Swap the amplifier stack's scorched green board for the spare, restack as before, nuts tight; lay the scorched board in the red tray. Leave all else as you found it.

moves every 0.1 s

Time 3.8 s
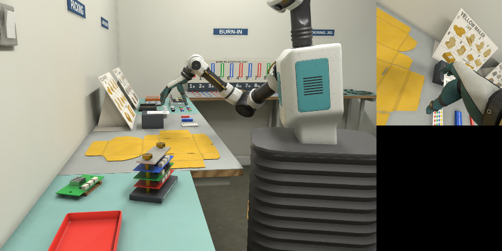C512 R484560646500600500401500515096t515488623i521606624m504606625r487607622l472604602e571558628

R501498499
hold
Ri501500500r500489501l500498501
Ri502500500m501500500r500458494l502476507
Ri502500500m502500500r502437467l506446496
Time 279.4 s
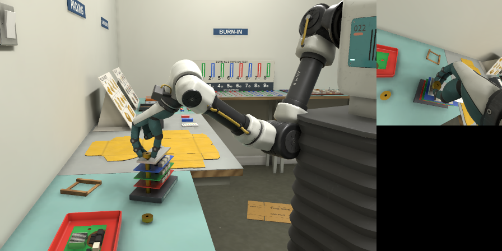C512 R475562454500600499415500552018t514530624i524564625m506563625r490543556l478542551e563554459

R500497498501558499500
R500497499501550500500
R500497499501531500500
hold
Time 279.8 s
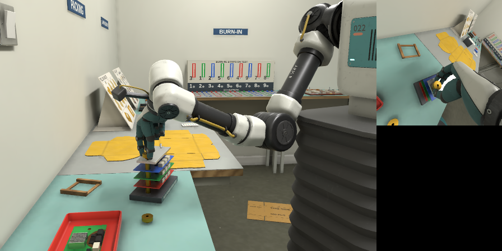C512 R475562454499600500462500593018t514530624i524564625m505563625r490543556l478542551e555547452

hold
hold
R500497499500498500500t503508498i499496498m500497499
R500497499500493500500t500501500i500499500m500499500
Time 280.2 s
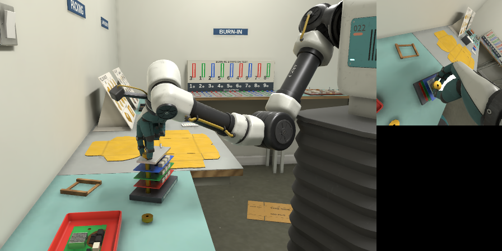C512 R475562454500600500463500593019t514530624i524564625m505563625r490543556l478542551e554546452

R500498499500476500500t500498500i500502500m500502500
R501498499500457500500t500496500i500504500m500504500
R501498500500445500500t501493500i500507500m500507500r500499501l500499501
R502498501501442500500m501507500r500500503l500500503
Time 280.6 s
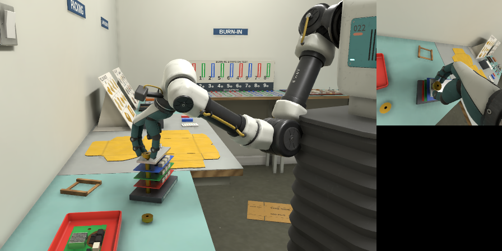C512 R475562454500600499419500559030t514524624i524570625m505569625r490543557l478542552e561552456

R501498501501442500500m501504500r500499504l500499504
R502499500500443500500i499501500r500499503l501498506
R501498499500443500500r500497504
R502499499500445500500r500498504l500500502
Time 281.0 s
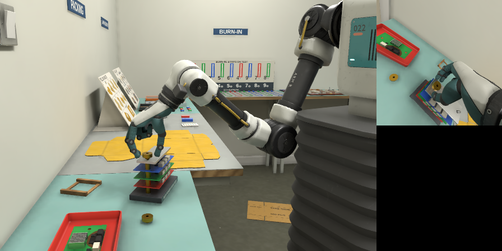C512 R475562454500600501401500487035t515522624i524572625m506572625r490540562l478540558e563557473

R501498500500445500500r500499505l500500502
R502499500499445500500r500500502
R501498500499444499500r500500502
R501499500499443499500l501499501
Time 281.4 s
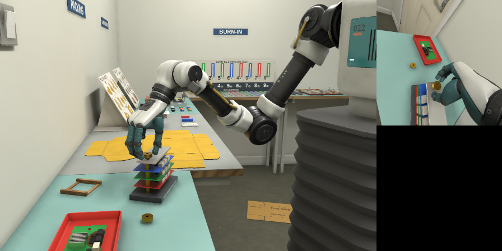C512 R475562454500600501436500423035t515522624i523572625m506572625r490540566l478540559e555553497

R500498500500442499500
R501499500500443499500
R500498500499443499500
R500498500499444499500
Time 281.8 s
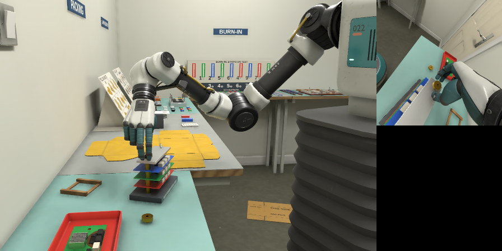C512 R475562454500600500507500400035t515522624i523572625m506572625r490540566l479539560e542544501

R501497499499460500500
R502497499500480500500
R502498500500495500500
hold
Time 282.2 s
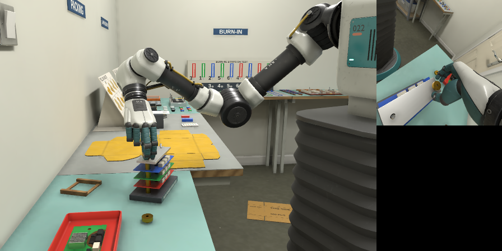C512 R475562454500600500533500406035t515522624i523572625m506572625r490540566l479539560e536539495

hold
Rt500510500i500490500m500491500
Rt501503500i500498500m500499500l500500499
Rt500502500i500498500m500498500
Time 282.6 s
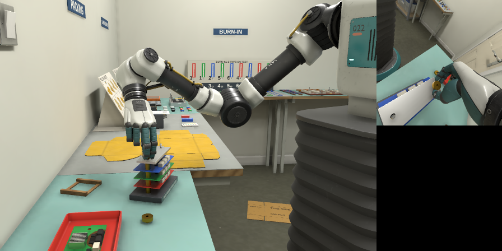C512 R475562454500600500533500406026t515526624i524567626m506568625r490540566l479539560e536539495

Rt500504500i500499500m500495500
Ri500499500m500495500
Rt500505500m500495500
Rt500502499i500498499m500499499
Rt501506498i500495499m500497498r500501498l500500499
Rt501511497i499494499m500495498r500500497l501500497
Rt501512497i499494499m500494498r500500497
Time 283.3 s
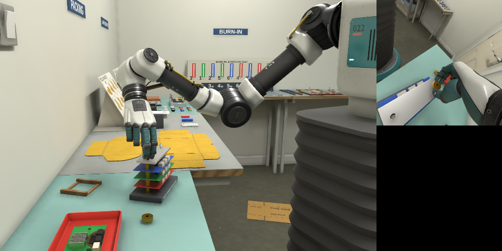C512 R475562454500600500533500406019t515530624i524565625m506564625r490540564l479539558e536539495

R501498500500508500500t501509498i499495499m500495499r500500497l501501497
R501498500501528500500r500500497
R502499500501547500500r500500497l500500498
R502499500500556501500r500500497l500500498
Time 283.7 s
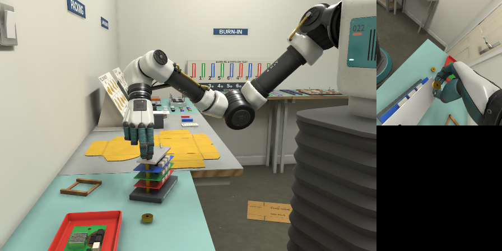C512 R475562454500600501502501400019t515530624i524565625m507563625r490540561l479540555e541543500

R502499500500558501500t501511497i499494498m499495498l500500498
R502499499500559500500t502512496r500501497l500501498
R501499498500558500500t502513496i499493498m499494497
R501498498500557501500l500501499
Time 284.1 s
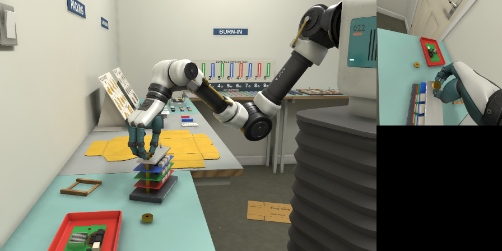C512 R475562454500600500432500427018t514530624i524565625m506563625r490541557l479540552e554552498

R501498499500556501500r499501499l500501499
R501498499500556500500
R501498498501556499500
R500499498501557499500r500502499
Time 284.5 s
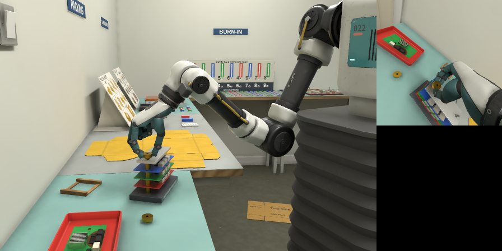C512 R475562454500600499400500493018t514530624i524564625m506562624r490541557l478541551e563557475

R500498498501557500500
R500498498501558500500
R500498498501558499500
R500498498501558499500
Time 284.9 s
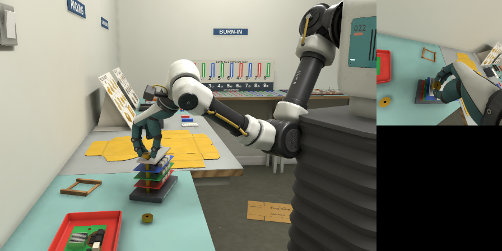C512 R475562454500600499423500564018t514530624i524564625m505562624r490543556l478541551e562552457

R500498499501553499500
R500498499501535500500
R500498499501515500500
Rt505514496m501496499
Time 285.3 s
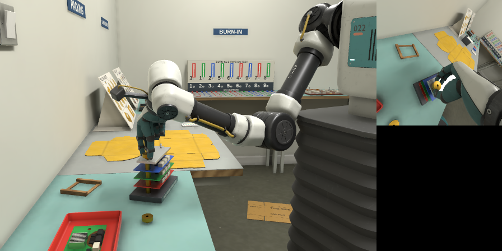C512 R475562454499600500463499593018t513530624i523564625m505562624r490543556l478541551e555547452

R500498500500500499500
hold
hold
R500498499500498499500t502507498i500497499m500498499
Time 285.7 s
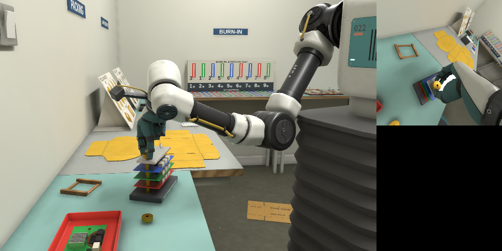C512 R475562454499600500464499593018t514530624i524564625m506563625r490543556l478541551e554546452

R500498499500497499500t500499500i500501500m500501500
R500498499500483500500t500498500i500503500m500503500
R500498499499464500500t500496500i500504500m500505500
R501499500500449499500t501494500i500506500m500508500r500498502l500499502
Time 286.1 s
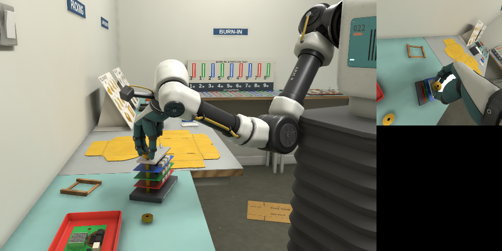C512 R475562454500600500438500578026t513526624i524567625m506567625r490543556l478541551e558549454

R502498500500443500500m500507500r500497504l501497503
R502499500500442500500t501497500i500503500m500504500r500498506l501498505
R502498500500443500500
R501498500500443500500l500500502
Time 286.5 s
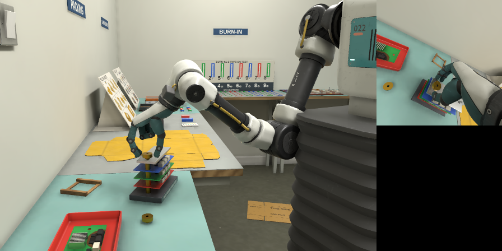C512 R475562454500600500401500513035t514522624i524571625m506572625r490540562l479539556e564556466

R501498500500444501500r500500502l500500502
R501499499500444500500r500500502
R502499499500445500500r500500502l500500502
R501498500500445499500r500500502
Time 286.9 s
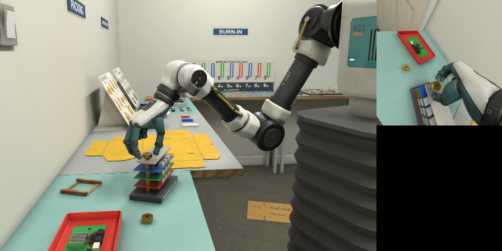C512 R475562454499600501418500443035t514522624i524571625m506572625r490540564l478539558e559556489

R501499500499444499500r500500502l501500501
R501498500499443499500
R501498500499443499500
R500498500500442499500
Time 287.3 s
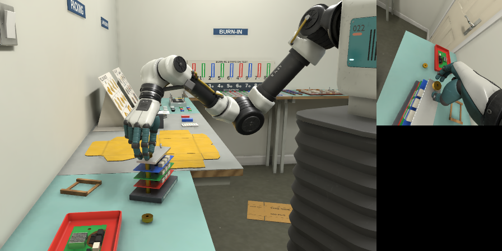C512 R475562454499600501480500402035t514522624i524571625m506572625r490540566l479539559e547547503

R500498500500443499500
R500498499499452499500
R501497499499472499500
hold
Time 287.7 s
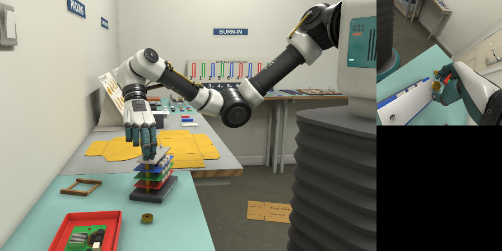C512 R475562454500600500533500405035t514522624i524571625m506572625r490540566l479539559e536539495

hold
hold
R501499500t501504500i500496500m500496500
Rt501511500i500489500m500489500
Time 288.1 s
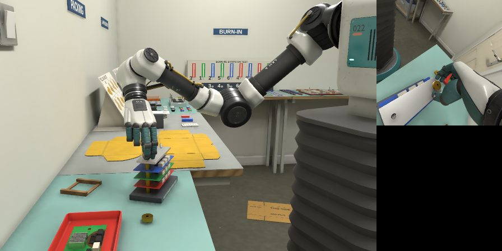C512 R475562454500600500532500405030t515524624i524569625m506570625r490540566l479539559e536539495

Rm500489500
Rt500504500i500499500m500499500
Rt500506498i499499499m500501499r500500498l500501498
Rt501511496i499497498m500499498r500500497l500500497
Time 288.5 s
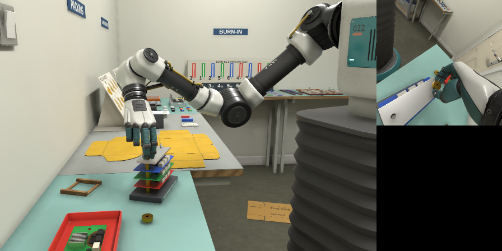C512 R475562454500600500532500405021t515530624i524565625m506565625r490541565l479539558e536539495

R502498499500502501500t501510497m500497498r500500497l501500497
R502498499500519501500t501511497i499492498m499494498r500500497l501500498
R502498499500540500500r500500497l501501498
R502498500500554500500m500495499r500500497l500500498
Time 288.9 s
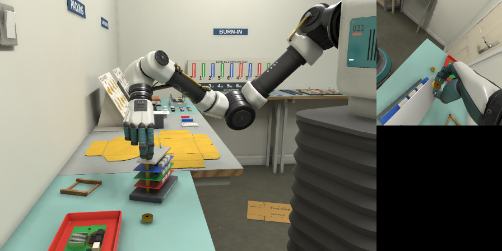C512 R475562454500600500500500400019t514530624i524564625m506564624r490540561l479540555e540542500

R502498500500558500500t502512497m500496499r500500497l500500498
R501498499500559500500l500500498
R501498498500559500500r500501497l500501498
R501498498500557501500
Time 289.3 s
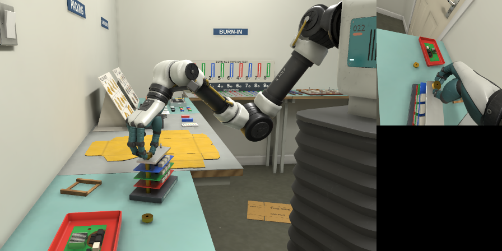C512 R475562454500600500430500429019t515530624i524564625m506564624r490541558l479540552e553551500

R501499498500556500500
R501499499501555500500t502513496r499501499l500501499
R500498499501555500500
R500499498501557500500
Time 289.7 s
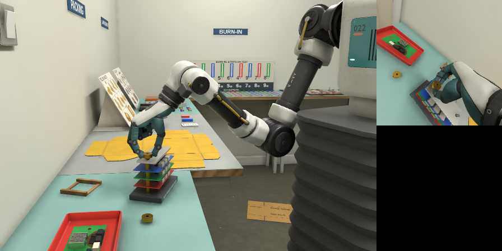C512 R475562454500600499400499494019t515530624i524564625m506563624r490542556l478541551e563558477

R500499498501558499500r500502499
R500498498501558499500
R500498499501558499500
R500498499501559499500
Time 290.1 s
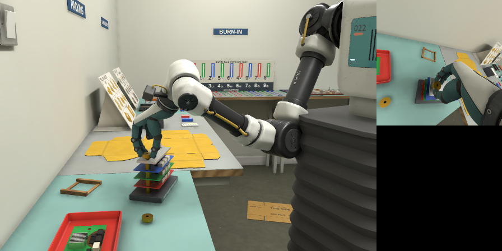C512 R475562454500600499424500565019t514529624i524564625m506563624r490543556l478541551e563553458

R500498499501559499500
R500498499501544500500
R500498499501522500500
hold
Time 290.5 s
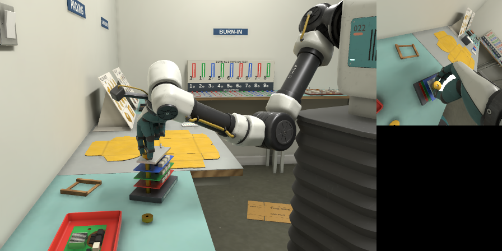C512 R475562454499600500464499593019t513529624i524563625m506563624r490543556l478541551e555547452

Rt505514496
R500498500
Rt503509498i499496499m500498499
R500498500500498499500t500502500i500499500m500499500
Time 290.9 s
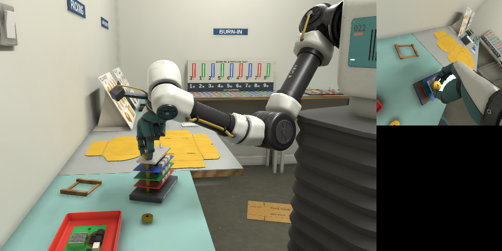C512 R475562454499600500464500593019t514529624i524564625m506563624r490543556l478541551e555546452

R500498500500490499500t499499500i500502500m500502500
R500499499500471499500t499497500i500504500m500504500
R501499499500454499500t500494500i500506500m500507500r500499501l500500501
R503499500500445500500t501494500i500506501r500498503l500500503
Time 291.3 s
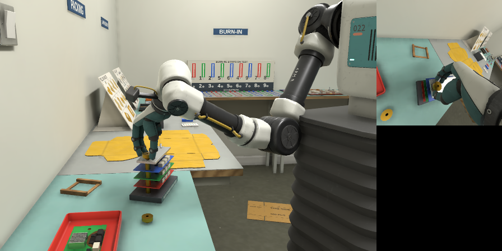C512 R475562454500600500429500570030t513524624i524569625m506569624r490543557l478541551e559550455

R503498501500443500500t502496500i500504500m500504501r500496504l500499503
R502498500500442500500t501499500r500498506l501498505
R501498500500443500500t501500500l500499503
R500498499500443501500r500500503l500500503
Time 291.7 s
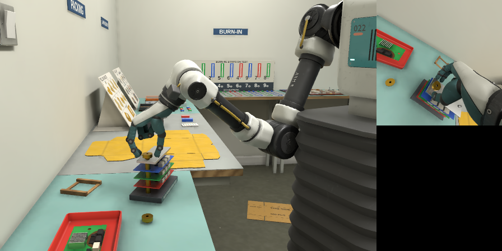C512 R475562454500600500400500502035t515521624i524571625m506571625r490540563l478540556e564557468

R501499499500444500500r500500502l500500502
R501499499500444500500r500500502
R502499500500445499500r500500502l501500501
R502499500499444499500r500500502l501500501
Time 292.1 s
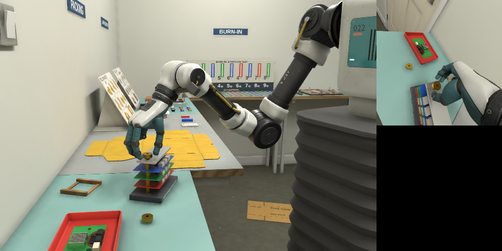C512 R475562454499600501425500434035t515521624i524571625m506571625r490540565l479540558e557555492

R501498500499443499500
R500498500499442499500l500499501
R500498500500442499500
R500498500500443499500
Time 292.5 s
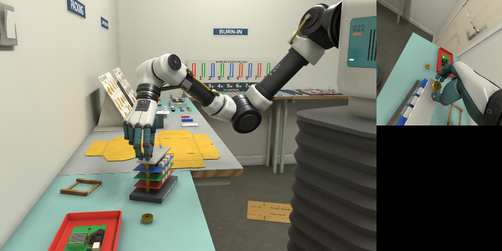C512 R475562454500600501491501400035t515521624i524571625m506571625r490540566l479539560e545545502

R500498500499446499500
R501497499499463500500
hold
R502498500500497500500
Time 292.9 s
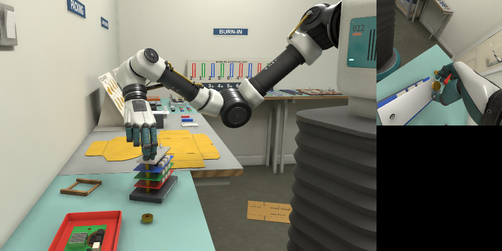C512 R475562454500600500533500406035t515521624i524571625m506571625r490540566l478539560e536539495

hold
hold
hold
Rt500512500i500489500m500489500
